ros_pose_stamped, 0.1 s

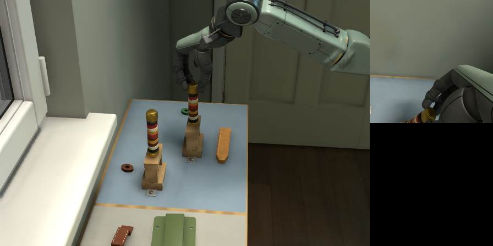R 509 120 187, 0 0 -100, 94 -35 0, 17, tips 13 38 148, 33 73 150, 7 75 151, -13 52 67. Camera 33 1152 813, 37 -76 -54, -90 -43 0
pose: {position: {x: 0.5094, y: 0.1204, z: 0.1874}, orientation: {x: -0.822, y: -0.569, z: 0.000, w: 0.001}}
gripper: {position: 0.0171}
thumb: {thumb_x: 0.0131, thumb_y: 0.0382, thumb_z: 0.1478}
index: {index_x: 0.0328, index_y: 0.0733, index_z: 0.1499}
middle: {middle_x: 0.0065, middle_y: 0.0755, middle_z: 0.1505}
ring: {ring_x: -0.0135, ring_y: 0.0519, ring_z: 0.0669}

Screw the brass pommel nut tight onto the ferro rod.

pose: {position: {x: 0.5097, y: 0.1194, z: 0.1873}, orientation: {x: -0.772, y: -0.635, z: 0.000, w: 0.001}}
thumb: {thumb_x: 0.0131, thumb_y: 0.0382, thumb_z: 0.1468}
index: {index_x: 0.0323, index_y: 0.0741, index_z: 0.1497}
middle: {middle_x: 0.0067, middle_y: 0.0751, middle_z: 0.1501}
ring: {ring_x: -0.0135, ring_y: 0.0520, ring_z: 0.0668}
